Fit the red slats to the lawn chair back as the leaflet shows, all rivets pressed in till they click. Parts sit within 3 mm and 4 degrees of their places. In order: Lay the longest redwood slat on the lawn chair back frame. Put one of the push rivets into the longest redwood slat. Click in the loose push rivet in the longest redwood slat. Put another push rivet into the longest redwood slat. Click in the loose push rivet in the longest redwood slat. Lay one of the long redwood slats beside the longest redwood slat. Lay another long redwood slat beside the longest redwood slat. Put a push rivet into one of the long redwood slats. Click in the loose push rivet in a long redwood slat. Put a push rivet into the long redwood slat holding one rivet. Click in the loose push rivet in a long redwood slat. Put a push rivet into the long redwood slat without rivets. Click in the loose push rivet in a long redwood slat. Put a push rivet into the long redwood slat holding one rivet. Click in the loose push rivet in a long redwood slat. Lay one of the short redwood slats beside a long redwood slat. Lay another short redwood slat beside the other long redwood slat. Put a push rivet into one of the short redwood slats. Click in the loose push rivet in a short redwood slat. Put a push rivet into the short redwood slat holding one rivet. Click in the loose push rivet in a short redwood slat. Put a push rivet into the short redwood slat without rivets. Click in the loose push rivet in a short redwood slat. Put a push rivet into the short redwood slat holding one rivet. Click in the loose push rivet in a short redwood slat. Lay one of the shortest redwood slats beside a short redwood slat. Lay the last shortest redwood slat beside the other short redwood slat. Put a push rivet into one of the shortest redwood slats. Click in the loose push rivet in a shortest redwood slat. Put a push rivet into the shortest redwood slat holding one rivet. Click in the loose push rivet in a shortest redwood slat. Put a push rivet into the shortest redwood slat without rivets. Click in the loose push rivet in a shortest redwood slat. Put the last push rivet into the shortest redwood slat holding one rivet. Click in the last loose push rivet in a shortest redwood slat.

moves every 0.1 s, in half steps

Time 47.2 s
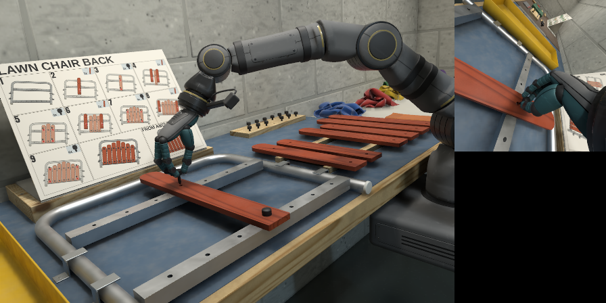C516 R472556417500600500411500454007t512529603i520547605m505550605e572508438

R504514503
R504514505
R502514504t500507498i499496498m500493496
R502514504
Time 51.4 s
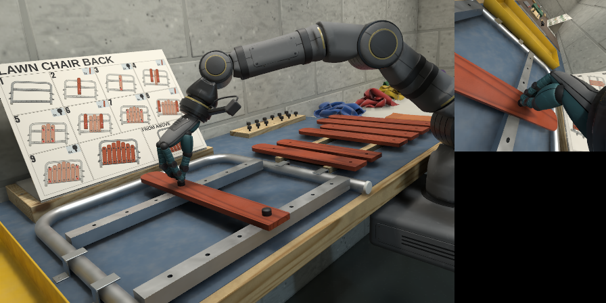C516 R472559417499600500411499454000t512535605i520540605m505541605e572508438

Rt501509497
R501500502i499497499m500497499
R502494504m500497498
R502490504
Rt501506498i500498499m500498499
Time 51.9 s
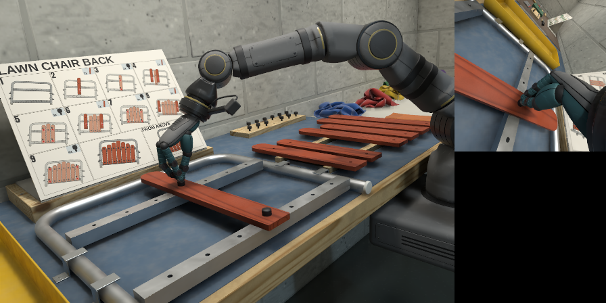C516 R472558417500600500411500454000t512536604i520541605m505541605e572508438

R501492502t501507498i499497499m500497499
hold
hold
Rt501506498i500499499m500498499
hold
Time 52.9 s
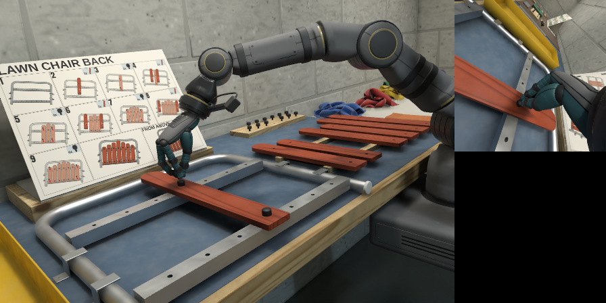C516 R472557417500600500411500454000t512533605i520542605m505544605e572508438

R517462527500498500500t501474500i502527502m501529501
R532452549t500474499i501528500m500524499
R555454578500496500500i499518498m499518499
R572464599499494498500t500492499i499511498
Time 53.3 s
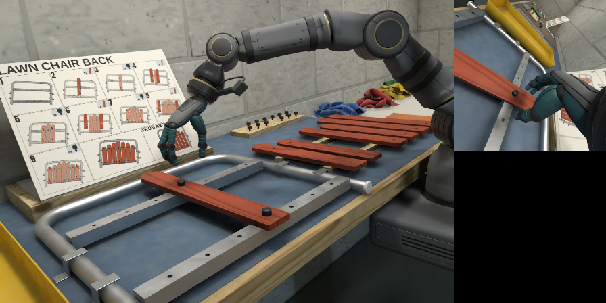C516 R478550425499600500412500453050t512507605i521570606m505571605e577504441

R584478610m500504500
R589490617501494497500i499502499
R595496614502494499500
R597498615502492499500
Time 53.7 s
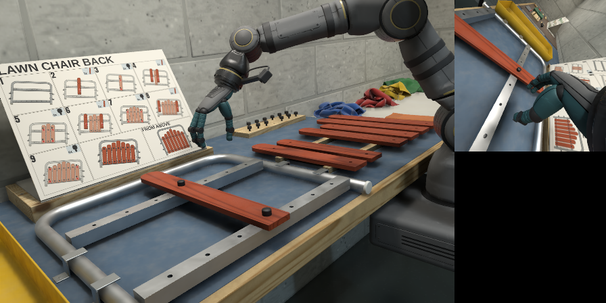C516 R492548444500600500413500450055t513506604i520573605m505573605e589496447

R601500613
R600500612499494498500
R604500610499494498500
R605498607499492498500
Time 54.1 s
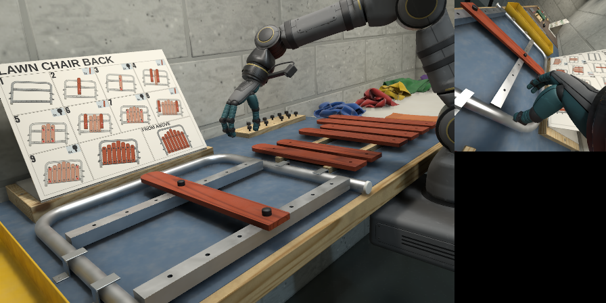C516 R508549461500600500415500447055t513506605i520573605m505573605e600491449

R608498605499492498500
R609498603499492498500
R613500601
R614500598499494498500
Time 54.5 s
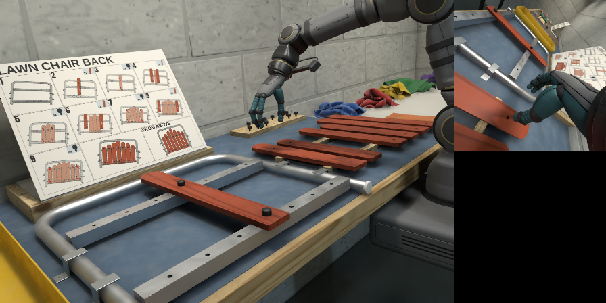C516 R526548478500600500417500444055t513506605i520573605m505573605e607489449

R617500597501494497500
R618500594501492497500
R619500591
R622500588499494498500
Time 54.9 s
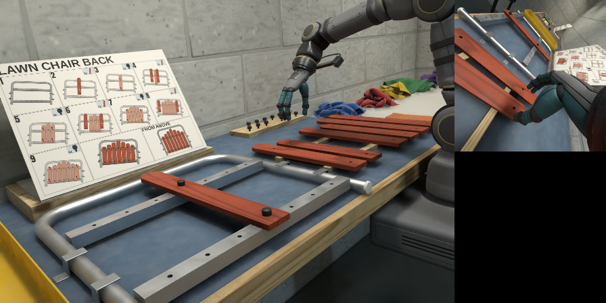C516 R542548491500600500419500441055t513506605i520573605m505573605e611488450

R624500587499494498500
R625500584499492498500
R626500582500492500500
R628500578
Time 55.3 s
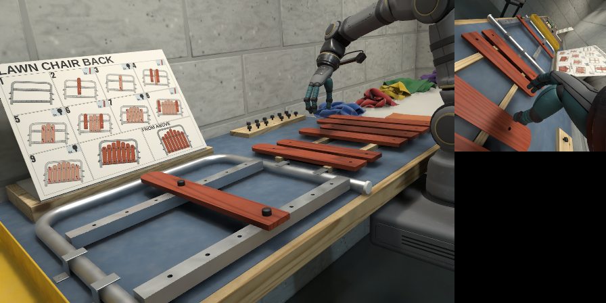C516 R562548504500600500421500438055t513506605i520573605m505573605e613489453

R631500575499494498500
R632500572499494498500
R630508568501492497500
R629518565
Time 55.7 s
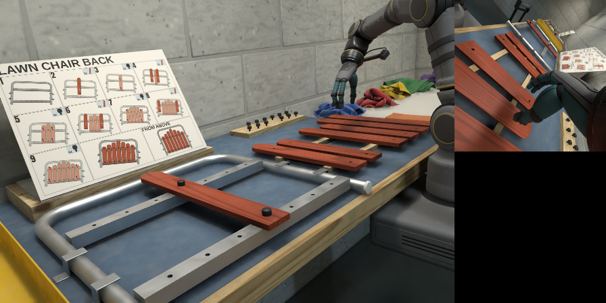C516 R586549517500600500424500435055t513506605i520573605m505573605e615491459

R615538556501494497500
R594556544
R563560530
R536554516500498500500
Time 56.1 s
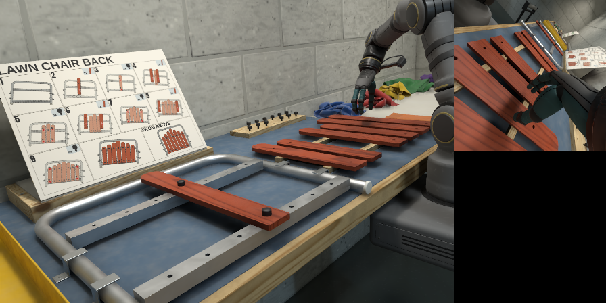C516 R600556524501600500425500434055t513506605i520573605m505573605e616494467

R516534506
R505518502
hold
hold
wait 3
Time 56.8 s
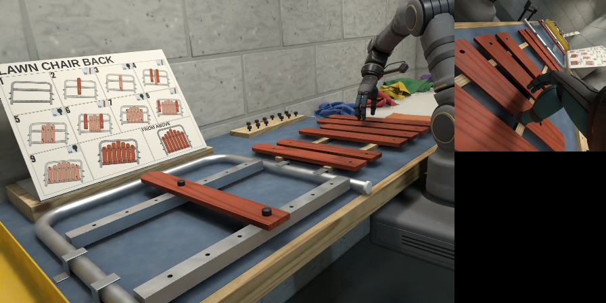C516 R602560525500600500426500433055t513506605i520573605m505573605e616495469

hold
hold
R498500501
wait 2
R498510501e492502502
R500522500
R500532500
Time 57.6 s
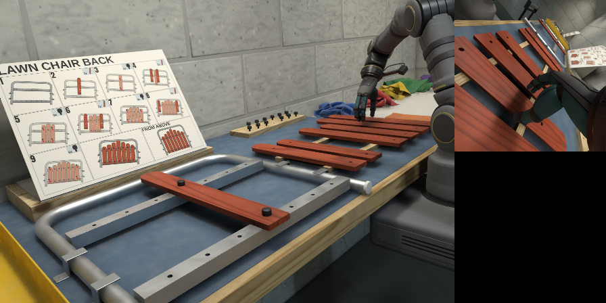C516 R602562525500600500426500433055t513506605i520573605m505573605e616495469

R500534500500502500500
R500530500
R498522501
R498514501500500500500
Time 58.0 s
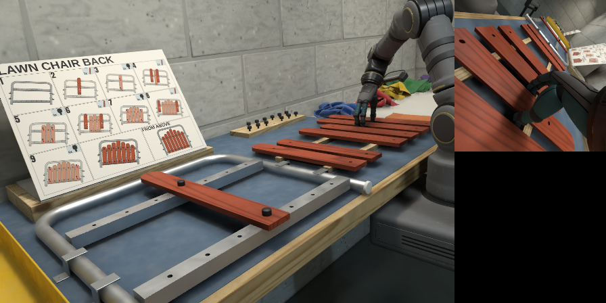C516 R602567525500600500425500434055t513506605i520573605m505573605e615496470

hold
R500502500
R500500500
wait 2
Rt500506500i500494500m500494500
Rt500511500i500489500m500489500
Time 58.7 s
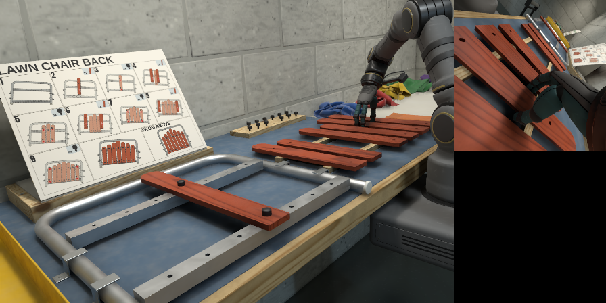C516 R602567525500600500425500434055t513506605i520573605m505573605e615496471

Rt500501500i500498500m500497500
Rt500504500i500501500
Rt501511499i500499500m500499499
Rt501515499i500495500m500496499
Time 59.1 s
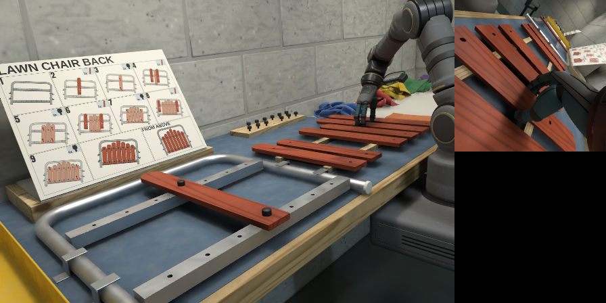C516 R602567525500600500425500434046t513510605i520570605m506570605e615496471

R500494500t501512499m500494499
R500484500t500513498i499491499m500491498
R500468500
R500452500
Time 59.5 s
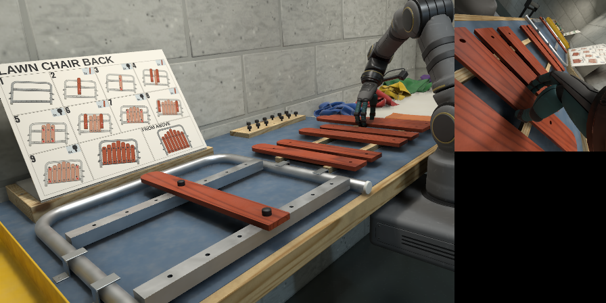C516 R602565525500600500425500434045t513510604i520568605m506568605e615495470

R500452500t501514498
hold
hold
R499496503
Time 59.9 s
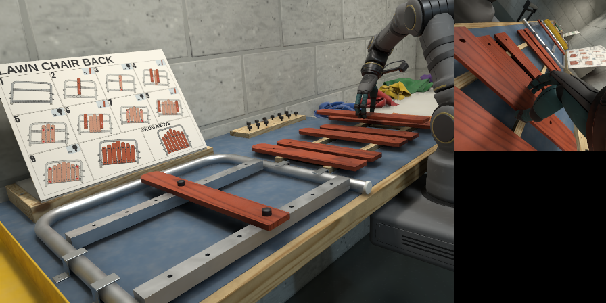C516 R602560524500600500425500434045t513510604i520568605m506568605e616495469

hold
hold
R497488499
R492474497
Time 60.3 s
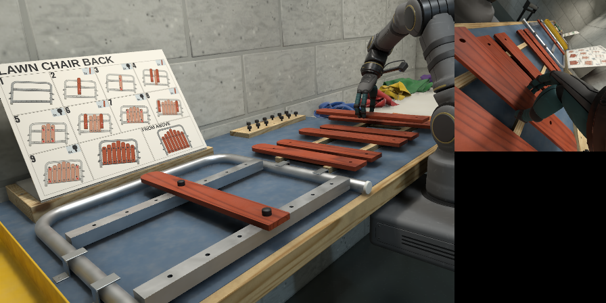C516 R602559525500600500425500434045t513510604i520568605m506568605e616495469

R472456489
R448444479
R415446466502500499500
R391456453
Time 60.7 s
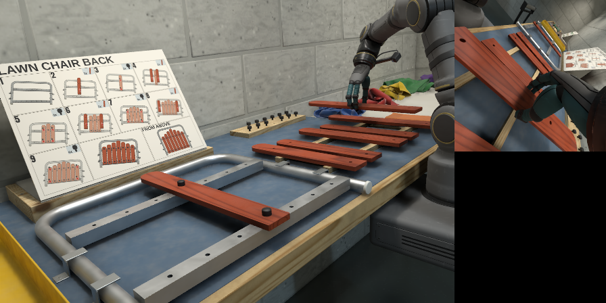C516 R593551521501600501425501434045t513510604i520568605m506568605e615493465

R375474443501498497500
R370486436501498497500
R370494432
R371498429502500499500
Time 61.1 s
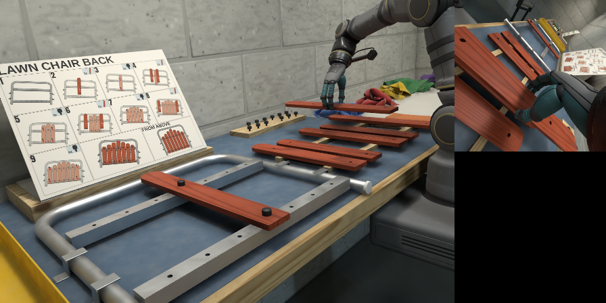C516 R572548511502600502426503433045t513510604i520568605m506568605e613490457

R372500424502500499500
R375498420504500498500
R378498417
R383498414502500499500
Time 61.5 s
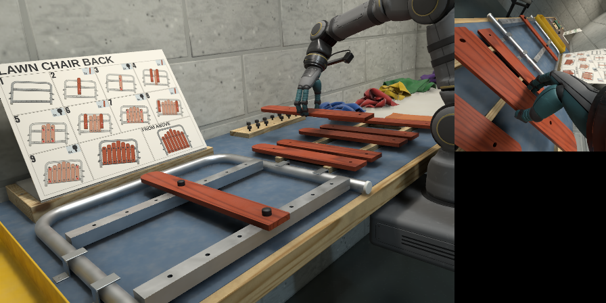C516 R552548498504600503426505433045t513510604i520568605m506568605e611489453

R386500411502500499500
R389500407
R391498402502500499500
R393498398502500499500
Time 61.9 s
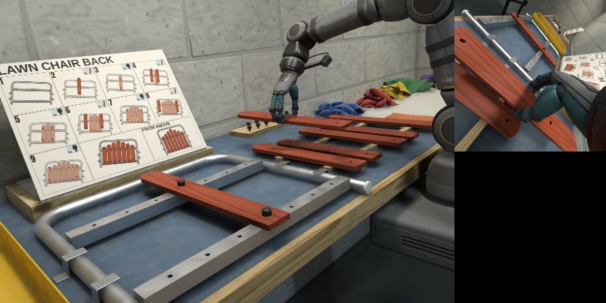C516 R534548483505600504426507433045t513510604i520568605m506568605e608489451

R398498394502498499500
R402498392502498499500
R406500388502498499500
R410498386502500499500
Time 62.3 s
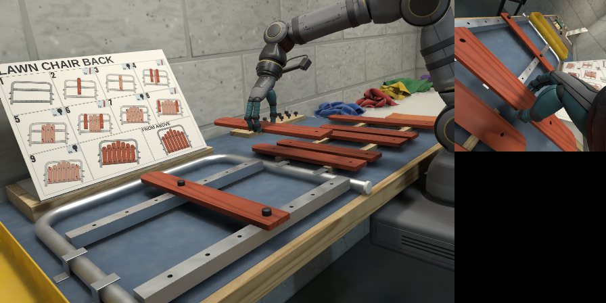C516 R518548465507600506427509433045t513510604i520568605m506568605e603490449

R412500382502500499500
R416498381502500499500
R421498378502500499500
R425498376502500499500
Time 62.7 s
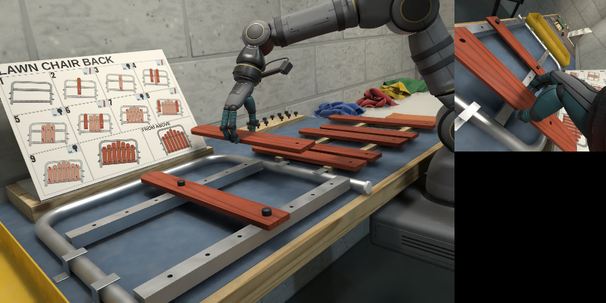C516 R505548448508599507427510433045t513510604i520568605m506568605e595493448

R430498372502500499500
R433500370502500499500
R437500368502500499500
R441498368502500499500
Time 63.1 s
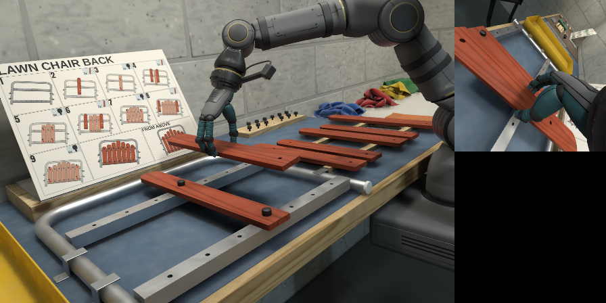C516 R493549424509599508427513433045t513510604i520568605m506568605e585498444

R448498378502498499500
R456498390502498499500
R469498417
R481498442500500500500
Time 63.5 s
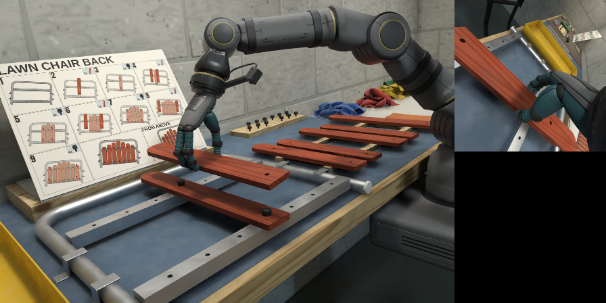C516 R486548407510599510428514432045t513510604i520568605m506568605e575505437

R490498469
hold
hold
Ri500493499m499493499
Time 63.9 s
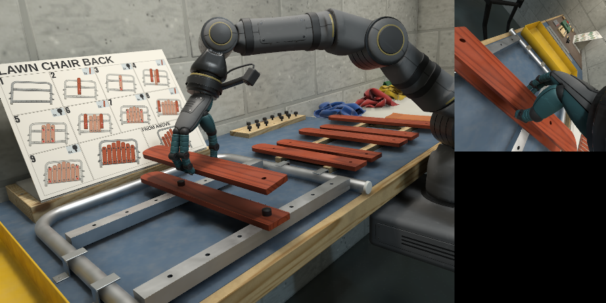C516 R485548404510599509428514432045t513510604i520568605m506568605e573507435

hold
hold
hold
hold
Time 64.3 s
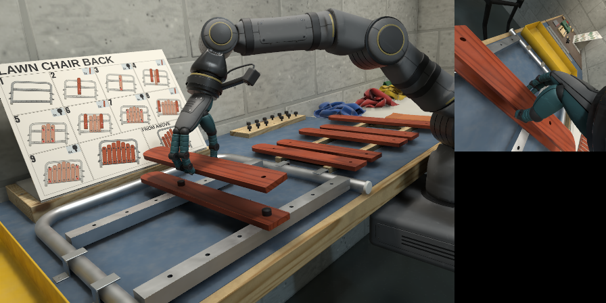C516 R485548404510599509428514432045t513510604i520568605m505568605e573507435

R504498503
hold
hold
R501496502
hold
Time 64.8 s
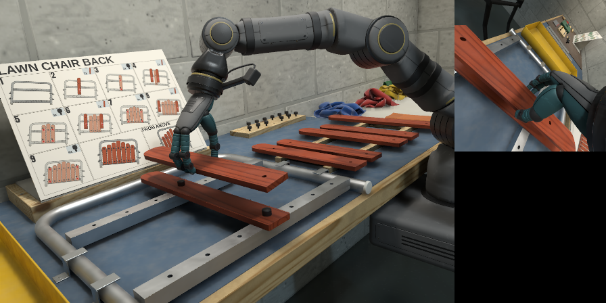C516 R485548404510599509428514432045t513510604i520568605m505568605e574507435

hold
hold
B500504500
B499516500
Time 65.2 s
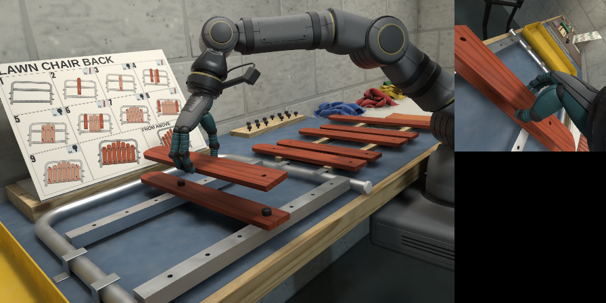C516 R485548404510599509428514432045t513510604i520568605m505568605e573507435

B499531500
B498539500
B499534500
R502498504 B499520500
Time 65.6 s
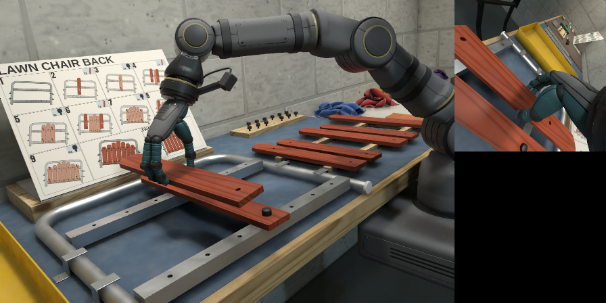C516 R475549394510599510428514432045t513510604i520568605m505568605e564507425

hold
hold
hold
hold
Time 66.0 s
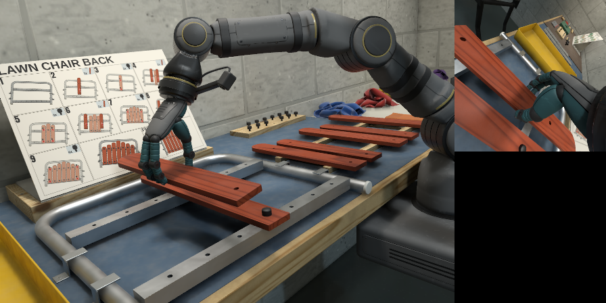C516 R474548393510599509428514432045t513510604i520568605m505568605e563507424

hold
hold
R500506500
R498518501
R498542501
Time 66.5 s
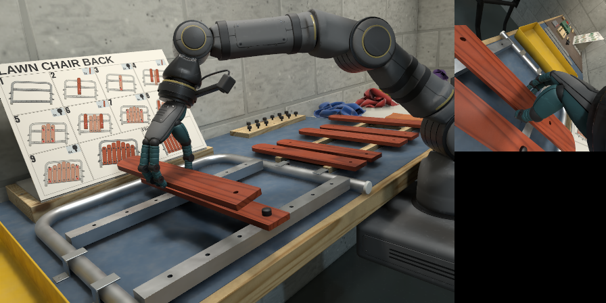C516 R474549393510599509428514432045t513510604i520568605m505568605e563507424

R498560501
R501560502
R501548502
R501528502
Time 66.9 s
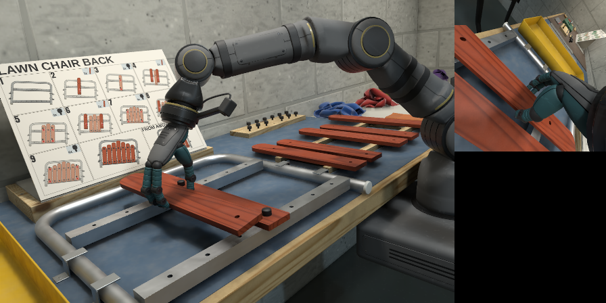C516 R474559393510599509428514432045t513510604i520568605m505568605e563507425

hold
hold
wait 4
R501502502
R501506502503500501500
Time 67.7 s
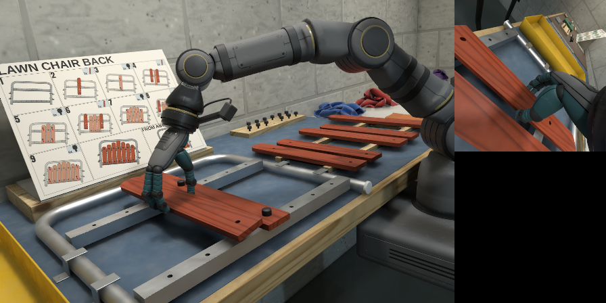C516 R474560393510599509428514432045t513510604i520568605m505568605e563507425

R501510502
R501510502
hold
hold
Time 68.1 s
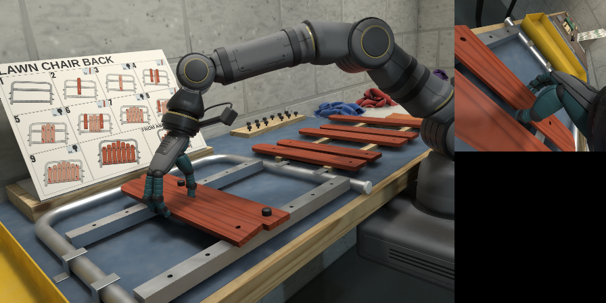C516 R474562393510599511428514433045t513510604i520568605m505568605e563507425

hold
hold
hold
Rt500507500i500496500m500497500
R501496502t499500500i500499500m500499500
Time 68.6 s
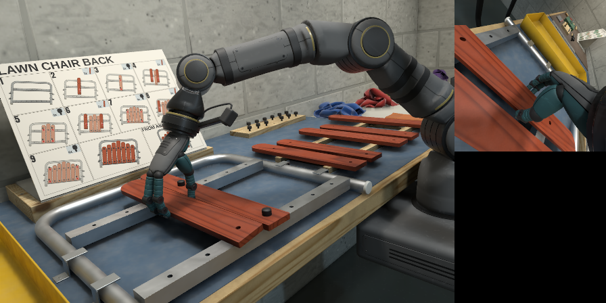C516 R474562393510599511428514433046t513510605i520568605m505569605e563507425

Rt500499500i500501500m500501500
R501492502t500499500i500502500m500502500
R503484501t500499500i500503500m500503500
R503470501498500501500t500498500i500503500m500503500
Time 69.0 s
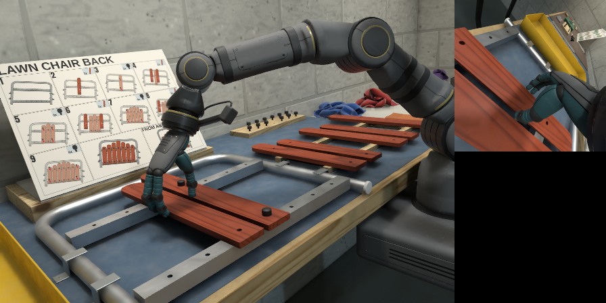C516 R474561393510599511428514433050t512508605i520571605m505571605e563507425

R504444503487500511500t500497500
R504426505478500519500t500498500
R505436506479500521500
hold
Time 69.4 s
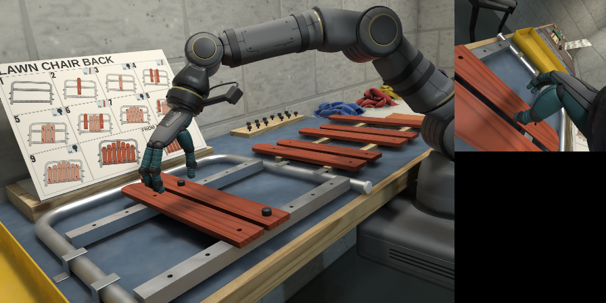C516 R474551393501600501427501432054t512506605i520572605m505573605e567503428

hold
hold
hold
hold
R501498502 B500496500
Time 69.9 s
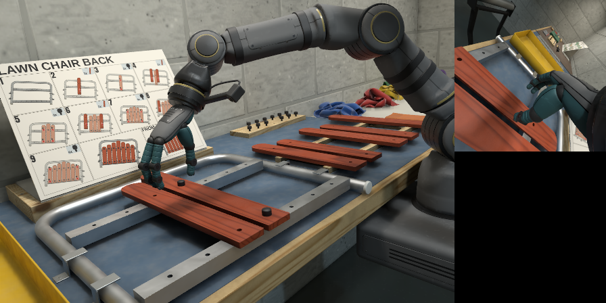C516 R474551393500600500427500432054t512506605i520572605m505573605e568502428

B500484500
B500467500
B501452500
B501445500
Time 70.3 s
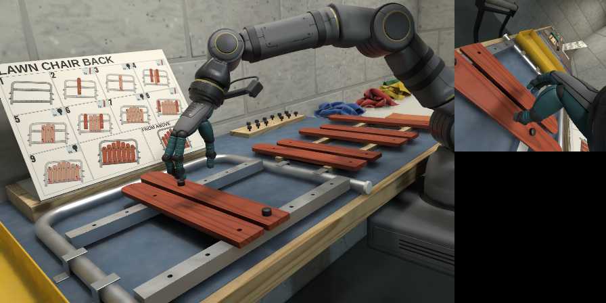C516 R484550403500600500427500432054t512506605i520572605m505573605e577502436

B501446500
B500454500
B500468500
hold
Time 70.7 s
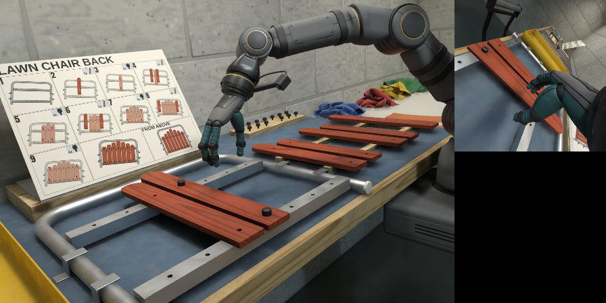C516 R497550414499600500427500432054t512506605i520572605m505573605e590502449

hold
hold
hold
hold
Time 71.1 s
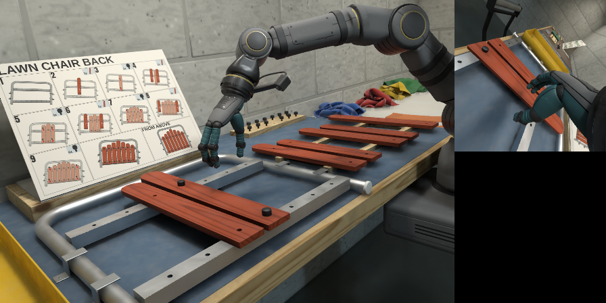C516 R496550414500600500427500432054t512506605i520572605m505573605e590502449

hold
R502498504i500501500
R506494513
R510490526
R519488553
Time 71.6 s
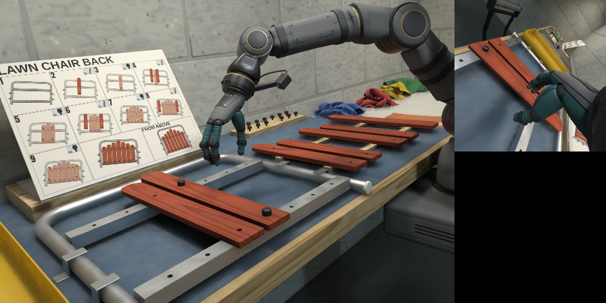C516 R497550416500600500427500432054t512506605i520573605m505573605e591501450

R530488581
R543492608
R553494625
R561496632
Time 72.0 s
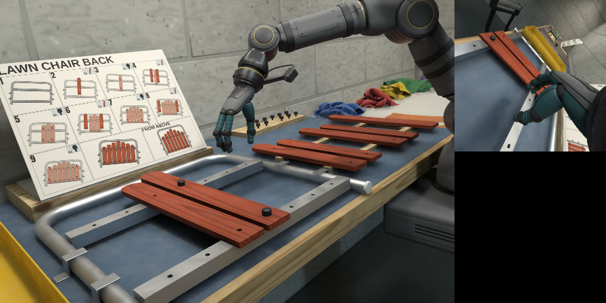C516 R502549430499600500427500432054t512506605i520573605m505573605e598497455

R565498635
R569498635
R573498634
R578498631
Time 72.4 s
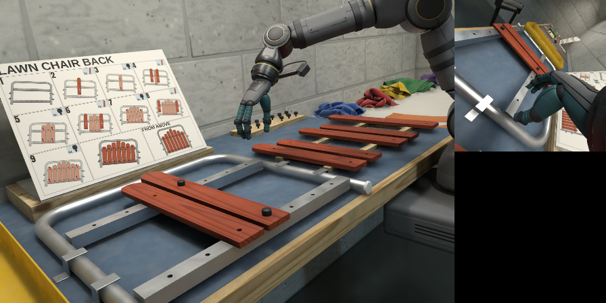C516 R515548454499600500427499432054t512506605i520573605m505573605e607493459

R581500627499502498500
R585500626
R588500622
R593498620
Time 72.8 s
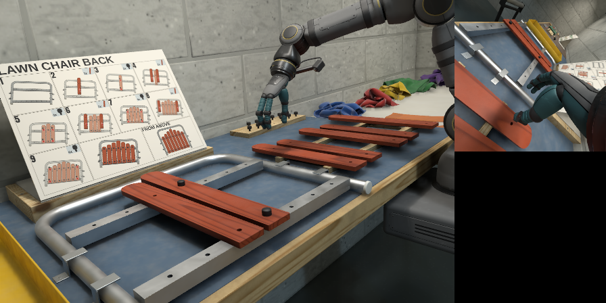C516 R528548474499600500426499433054t512506605i520573605m505573605e615490461

R597498615
R601500613
R604500610
R607500606
